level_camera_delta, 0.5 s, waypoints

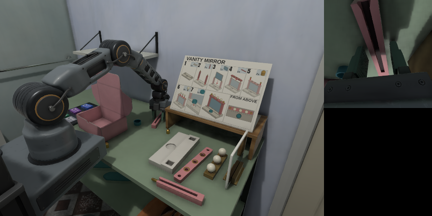R -26 495 940, -3 100 -9, 95 0 -31, 43. Base. Camera 523, -1 42 91, 100 1 0

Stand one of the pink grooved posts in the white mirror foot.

R500512499500500500460 B500500500
